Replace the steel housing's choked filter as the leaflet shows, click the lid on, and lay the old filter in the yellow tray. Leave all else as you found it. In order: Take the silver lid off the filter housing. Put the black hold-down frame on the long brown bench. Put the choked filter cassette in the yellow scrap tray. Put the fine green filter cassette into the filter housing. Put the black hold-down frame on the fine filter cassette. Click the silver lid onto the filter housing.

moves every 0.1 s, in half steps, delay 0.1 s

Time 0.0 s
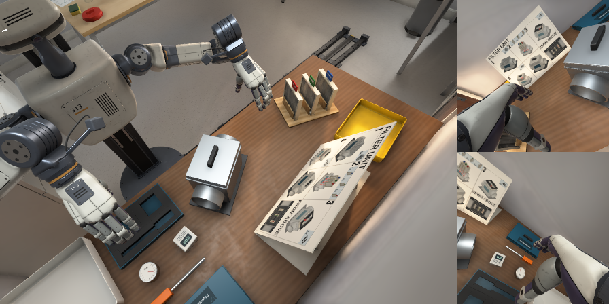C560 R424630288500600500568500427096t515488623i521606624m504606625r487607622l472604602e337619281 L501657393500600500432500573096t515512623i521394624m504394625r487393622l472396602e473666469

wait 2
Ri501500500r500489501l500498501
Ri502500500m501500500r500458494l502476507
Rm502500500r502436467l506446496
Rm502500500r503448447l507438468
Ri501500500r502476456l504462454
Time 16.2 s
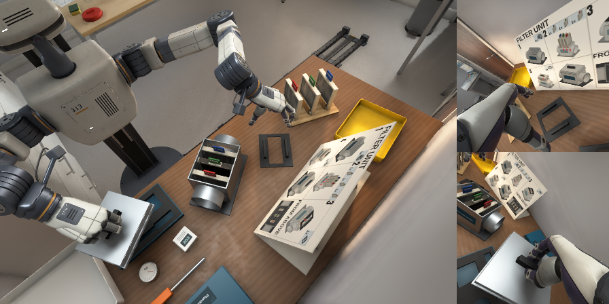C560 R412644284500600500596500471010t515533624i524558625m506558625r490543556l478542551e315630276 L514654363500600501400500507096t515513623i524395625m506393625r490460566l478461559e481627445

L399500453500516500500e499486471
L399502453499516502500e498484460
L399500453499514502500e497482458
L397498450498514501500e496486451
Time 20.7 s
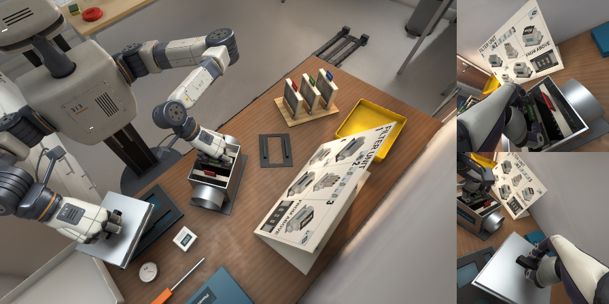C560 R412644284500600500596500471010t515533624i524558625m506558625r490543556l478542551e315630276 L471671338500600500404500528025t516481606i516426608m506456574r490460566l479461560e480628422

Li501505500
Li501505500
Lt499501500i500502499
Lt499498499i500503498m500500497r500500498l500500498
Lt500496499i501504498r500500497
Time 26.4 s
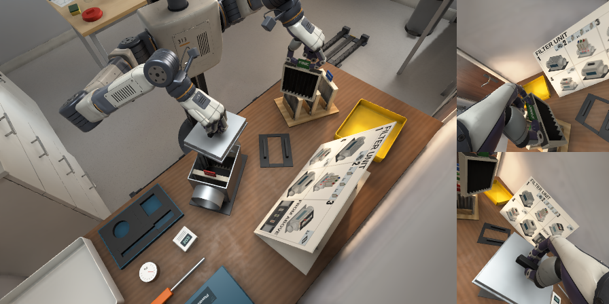C560 R474644354500600500589500454010t516533624i523558626m506558625r490543556l478542551e377630364 L542631396500600500411500546020t516478606i517430608m506455563r490457556l478458551e558603480

L586542440495516503500
Rt499510497i500495498 L601546446493516504500e522542502
L605546453493516502500
L610546461493514502500
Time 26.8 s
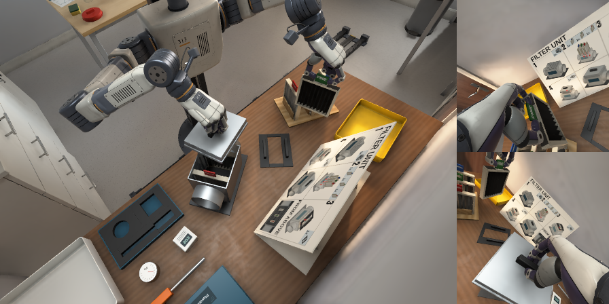C560 R474644354500600500589500454010t516533624i524558626m506558625r490543556l478542551e377630364 L557638385498600498416499555020t516478606i517430608m506455563r490457556l478458551e561610478

L613548464493514502500
L616548469493512502500
L615548470496512501500
L612546474496510501500
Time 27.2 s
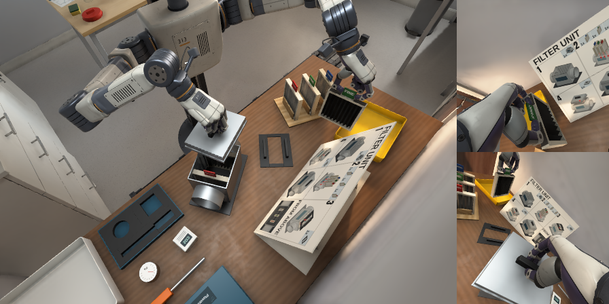C560 R474644354500600500589500454010t515533624i524558625m506558625r490543556l478542551e377630364 L578647377495600494422499562020t516478606i517429608m506455563r490457556l478458551e564618477

L610544473496510501500e496532470
L593536477494510500500e493524471
L571528483
Rt501511497 L537516491
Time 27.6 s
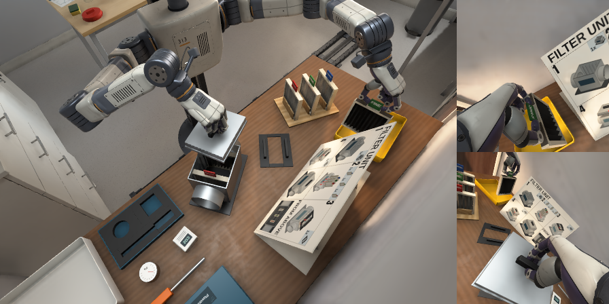C560 R474644354500600500589500454010t515533624i524558625m506558625r490543556l478542551e377630364 L599656372493600493426500567020t516478606i517429608m506455563r490457556l478458551e563625472

L515504498
hold
hold
hold
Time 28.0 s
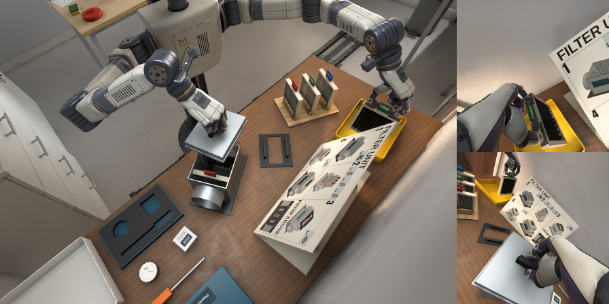C560 R474644354500600500589500454010t515533624i524558625m506558625r490543556l478542551e377630364 L603658371493599492427501568020t516478606i517429608m506455563r490457556l478458551e563626470

L500500500
hold
hold
L499522498499500502500
